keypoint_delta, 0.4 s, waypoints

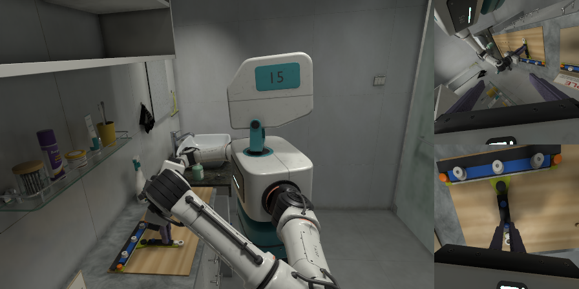R -260 721 914, -1 100 -1, 39 1 92, 15. L -169 342 616, -28 48 83, -32 77 -55, 128. Base. Camera 765, -2 33 94, 100 7 0

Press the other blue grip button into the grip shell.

R507505500504500508499500495 L500500500 B500500500
